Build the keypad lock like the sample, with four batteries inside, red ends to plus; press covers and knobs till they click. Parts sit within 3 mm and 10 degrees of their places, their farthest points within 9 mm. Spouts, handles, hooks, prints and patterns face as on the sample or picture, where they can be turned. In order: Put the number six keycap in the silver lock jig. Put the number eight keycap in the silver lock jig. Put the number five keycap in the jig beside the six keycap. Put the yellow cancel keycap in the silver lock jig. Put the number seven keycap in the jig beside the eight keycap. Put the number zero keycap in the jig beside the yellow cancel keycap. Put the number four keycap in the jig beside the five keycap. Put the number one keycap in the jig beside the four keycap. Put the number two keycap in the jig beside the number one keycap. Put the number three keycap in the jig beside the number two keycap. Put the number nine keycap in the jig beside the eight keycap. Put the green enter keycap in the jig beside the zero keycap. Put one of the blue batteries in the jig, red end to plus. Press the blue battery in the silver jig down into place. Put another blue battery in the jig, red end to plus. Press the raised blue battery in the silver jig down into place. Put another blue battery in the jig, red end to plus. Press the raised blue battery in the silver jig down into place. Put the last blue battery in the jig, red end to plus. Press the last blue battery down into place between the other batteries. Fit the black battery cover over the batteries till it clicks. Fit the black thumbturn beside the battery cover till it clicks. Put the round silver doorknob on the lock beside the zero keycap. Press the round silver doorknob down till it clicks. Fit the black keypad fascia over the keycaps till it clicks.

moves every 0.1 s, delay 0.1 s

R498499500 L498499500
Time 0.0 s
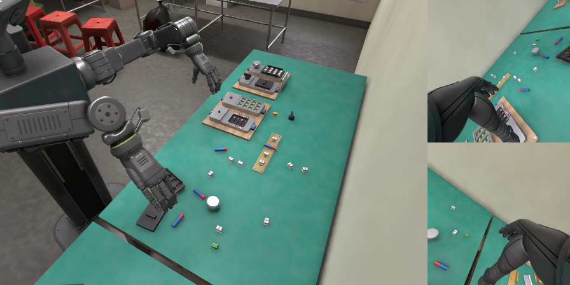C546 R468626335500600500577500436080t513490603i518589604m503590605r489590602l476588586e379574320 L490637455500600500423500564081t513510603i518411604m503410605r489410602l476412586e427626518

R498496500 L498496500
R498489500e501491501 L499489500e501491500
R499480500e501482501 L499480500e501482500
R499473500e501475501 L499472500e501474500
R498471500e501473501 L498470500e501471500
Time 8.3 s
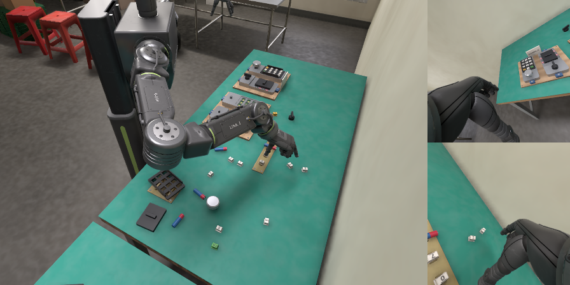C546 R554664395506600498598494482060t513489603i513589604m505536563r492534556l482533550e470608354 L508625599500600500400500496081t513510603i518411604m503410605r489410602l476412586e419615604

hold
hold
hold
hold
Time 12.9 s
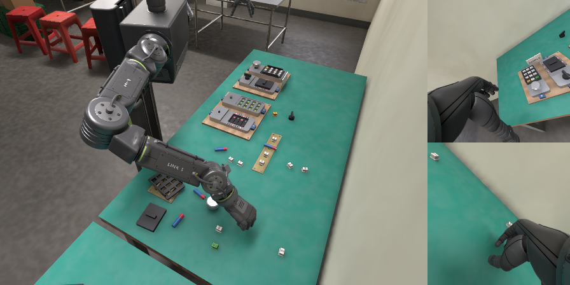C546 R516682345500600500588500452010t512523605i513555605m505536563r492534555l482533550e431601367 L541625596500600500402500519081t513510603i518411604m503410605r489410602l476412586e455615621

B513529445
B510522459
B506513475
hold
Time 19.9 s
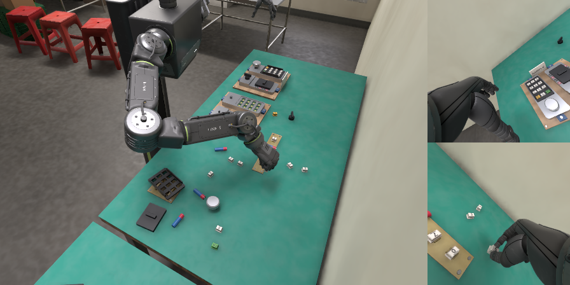C546 R544675394501600499590498457001t513530604i514549605m505538553r492534548l482534544e452618375 L559625590500600500405500531081t513510603i518411604m503410605r489410602l476412586e478615626

R495495573500501500500r499501499l500501499
R495495573e539514512
R495495574501501500500e551495513
R495495575e568465517
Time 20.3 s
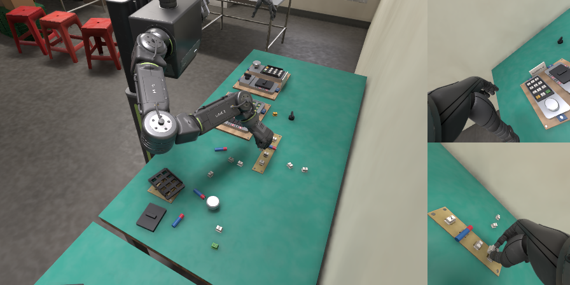C546 R543673420502600499590498456001t513530604i514549605m505538553r491535547l482535543e466622379 L559625590500600500405500531081t513510603i518411604m503410605r489410602l476412586e478615626

R495495574500501500500e581437524
R494495571e587424540 Le500499500
R493495568499502500500e585424556
R493495566e577433570
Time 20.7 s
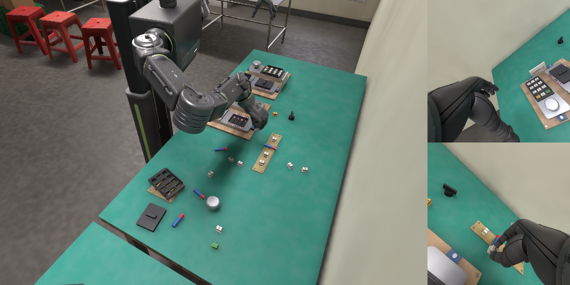C546 R542672445502600500589498455001t513530604i514549605m505538553r491535547l482535543e492603389 L560625591500600500405500531081t513510603i518411604m503410605r489410602l476412586e477615626

R493495567499502500500e567443578
R493496568499502500500e557455586
R494497569e546465588
R494502567e535470589
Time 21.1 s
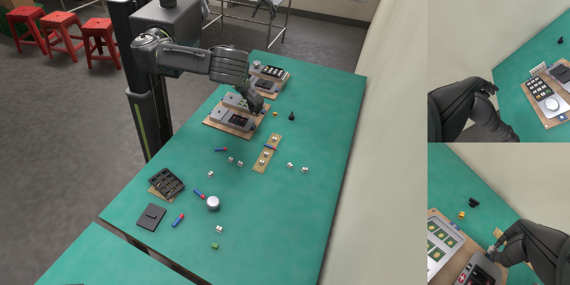C546 R540671466503600499588497453001t513530604i514549605m505538553r491535547l482535543e512587414 L559625591500600500405500531081t513510603i518411604m503410605r489410602l476412586e477614626

R494507560500501500500e526488577
R496515542
R497520524
R498517509
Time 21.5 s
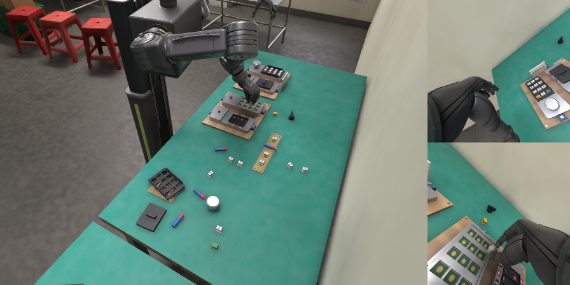C546 R539675482502600498588497452001t513530604i514549605m505538553r491535547l482535543e519585434 L559625591500600500405500531081t513510603i518411604m503410605r489410602l476412586e477614626

hold
hold
Rt502511496r500501500
hold
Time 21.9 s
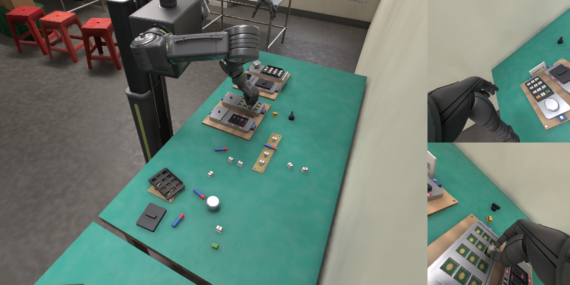C546 R539677482502600498588497452001t513530604i514549605m505538553r491535547l482535543e520588435 L559625591500600500405500531081t513510603i518411604m503410605r489410602l476412586e477614626

R499500499
hold
R499501499500502500500
R499502500500504499500
R499503500
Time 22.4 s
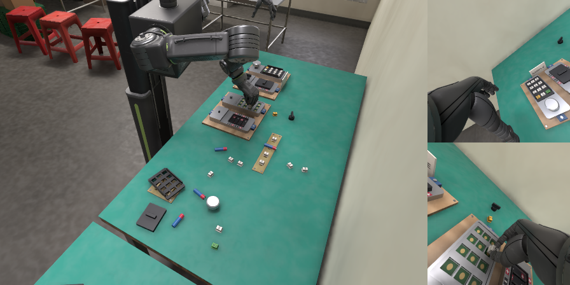C546 R539677482502600498588497452001t513530604i513550605m505538553r491536547l482535543e520588435 L559625591500600500405500531081t513510603i518411604m503410605r489410602l476412586e477614626

R499505500
R499506499
R499506499
R499504499
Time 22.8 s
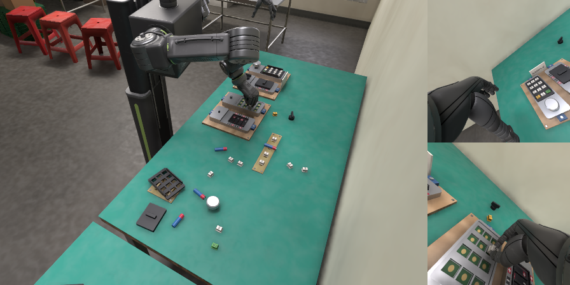C546 R539679483503600498586496449001t513530604i513550605m505538553r491536547l482535543e520589436 L559625591500600500405500531081t513510603i518411604m503410605r489410602l476412586e477614626

hold
hold
hold
hold
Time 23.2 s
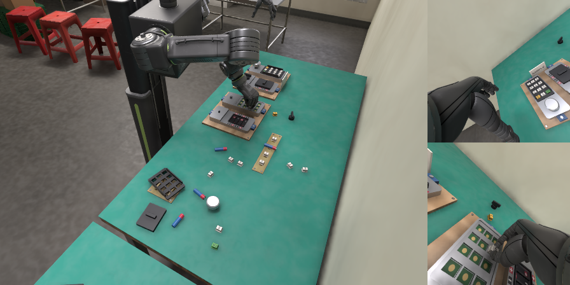C546 R539680482503600498586496449001t513530604i513550605m505538553r491536547l482535543e520590436 L559625591500600500405500531081t513510603i518411604m503410605r489410602l476412586e477614626

hold
R498500499
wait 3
R499500499t501505498i501494498
Rt500499500i500499500
Ri500501500
Rt500499500i500502500
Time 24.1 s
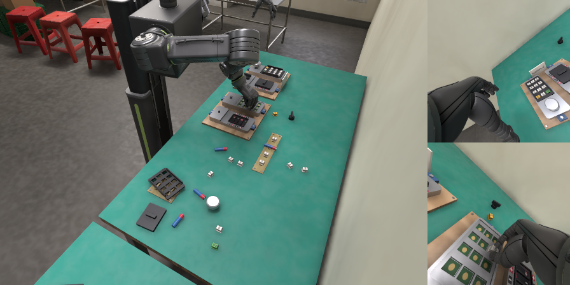C546 R539680482503600498586496449003t513529604i513550605m505538553r491536547l482535543e520591436 L559625591500600500405500531081t513510603i518411604m503410605r489410602l476412586e477614626

Rt500499500i500502500
R499499500t500498500i500503500
R499497500t500497500
R499495500t500497500i499502500m500500503r500498502l500499501e499494502
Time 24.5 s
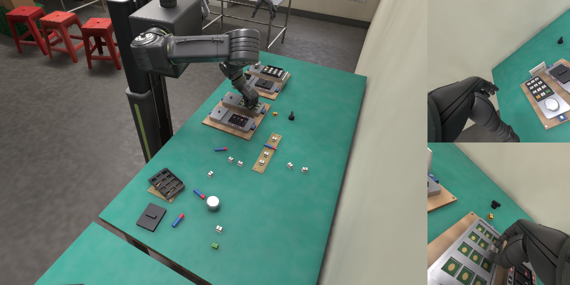C546 R539680482503600498586496449006t513526604i514554605m505538553r491536547l482535543e520590436 L559625591500600500405500531081t513510603i518411604m503410605r489410602l476412586e477614626

R499490499m500500505r500498505l500498505e498489502
R499484499m500499504r500499504l500499503e497485500
R499475499t500499500m500500502l500500502e495479498
R498469499m500499504r500500502l501500501e493474496
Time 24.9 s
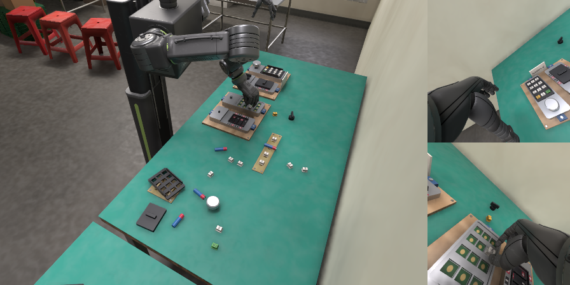C546 R539677482503600498586496449008t513525604i513555605m505537557r491534551l481533546e520588436 L559625591500600500405500531081t513510603i518411604m503410605r489410602l476412586e478615626

R498467500e492472497
R498469500r500500502l500500501e491470500
R499478500m500500502r500500502l500500501
Rl500500501
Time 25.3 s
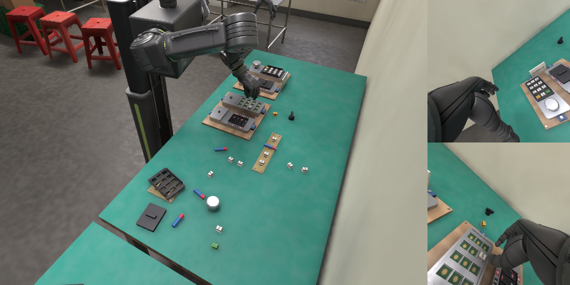C546 R539666482503600498586496449008t513524604i513555605m505536561r491534554l482533548e517577435 L559625591500600500405500531081t513510603i518411604m503410605r489410602l476412586e477615626

Rm500501501r500500502l500500501
R499498499m500501501l500500501
Rl501500501
Rl501500501
B500500499
Rl500500501 B500504491
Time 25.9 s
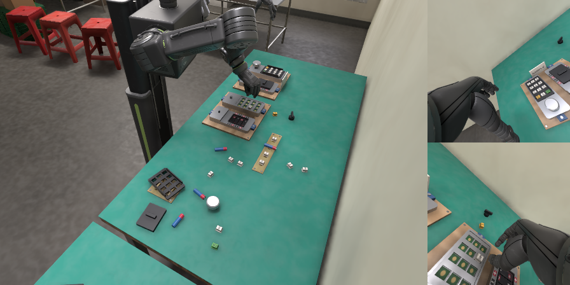C546 R539665482503600498586496449009t513524604i513555605m505537562r492534555l482533549e516576435 L559625591500600500405500531081t513510603i518411604m503410605r489410602l476412586e478615626

B501512475
B502521457
B502528444
B503531436
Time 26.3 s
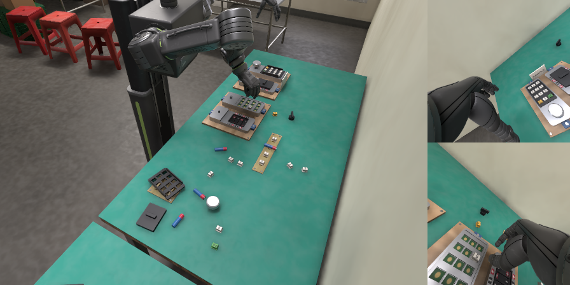C546 R539665479503600498581496442009t513524604i513555605m505537562r492534556l482533550e511576435 L569625585500600500408500540081t513510603i518411604m503410605r489410602l476412586e494615629

B503532433
B503531436
B503527445
B502520458
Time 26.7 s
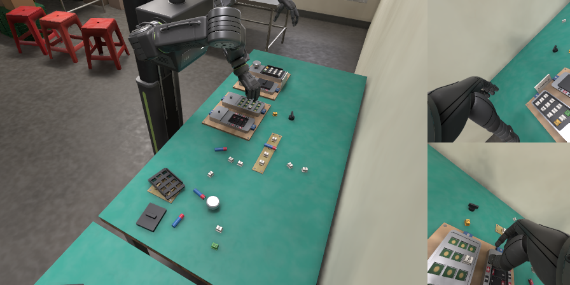C546 R538665475502600497569496427009t513524604i513555605m505537562r492534556l482533550e502576436 L588625573500600500417500556081t513510603i518411604m503410605r489410602l476412586e522615630

B501512475
R497499499500500500500
hold
hold
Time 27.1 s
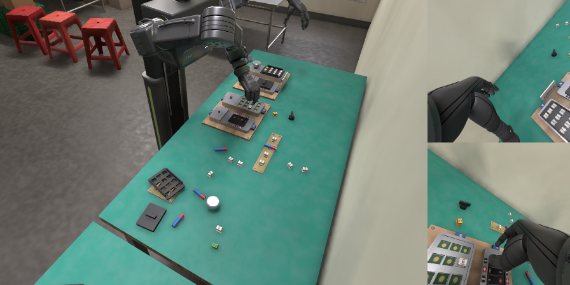C546 R538665473502600497564496423009t513524604i513555605m505537562r492534556l482533550e500576436 L594625568500600500421500562081t513510603i518411604m503410605r489410602l476412586e529615629

hold
hold
hold
hold
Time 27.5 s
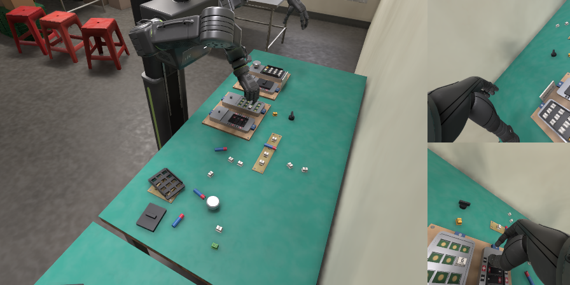C546 R538665473502600497564497423009t513524604i513555605m505537562r492534556l482533550e501576436 L593625568500600500421500561081t513510603i518411604m503410605r489410602l476412586e528615629

hold
R498489499t500498500i500502500e496486504
R501480497500499500500t500497500i500503500e491474506
R510479484500495500500e484474496
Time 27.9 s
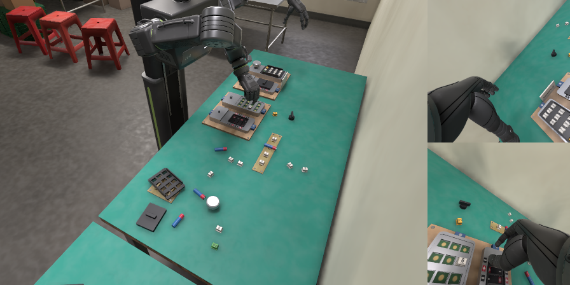C546 R538664472502600497564497423010t513523604i513556605m505537562r492534556l482533550e500573437 L593625568500600500421500561081t513510603i518411604m503410605r489410602l476412586e528615629

R520486467500490500500
R528496452501486500500e474503463
R533504444501484500500e472522451
R535510440500482500500e472531451
